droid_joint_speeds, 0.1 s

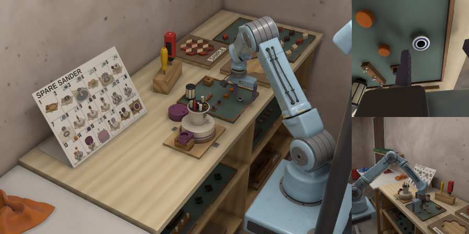R joints 24 43 -22 96 7 53 21, 487 -334 868, 0 1 -100, -100 0 0, 72. Torso joints 476. Base. Camera -183 1172 1948, 44 -67 -60, -84 -54 -1

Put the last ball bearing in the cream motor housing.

[0.04, 0.08, 0.03, -0.02, 0.05, -0.07, -0.02, 0.42, 0.000, 0.000, 0.000, 0.00]
